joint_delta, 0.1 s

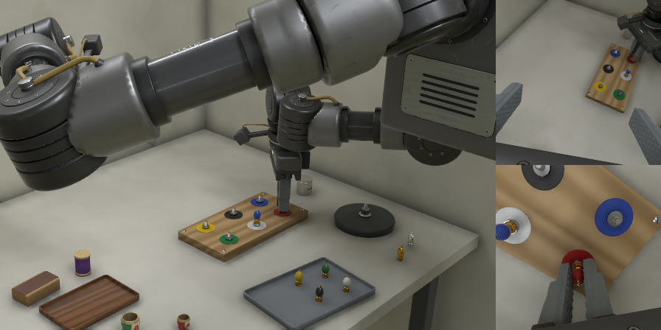R joints 24 -5 -28 69 64 -98 98, 520 -149 40, 0 0 -100, 72 -70 0, 12. L joints 57 49 -60 94 -50 8 -133, 590 198 278, 28 -74 -61, -96 -27 -11, 110. Torso joints 881. Base. Camera -351 988 771, 59 -69 -42, -75 -66 3

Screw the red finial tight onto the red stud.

R514489498472578506595495 B500500500
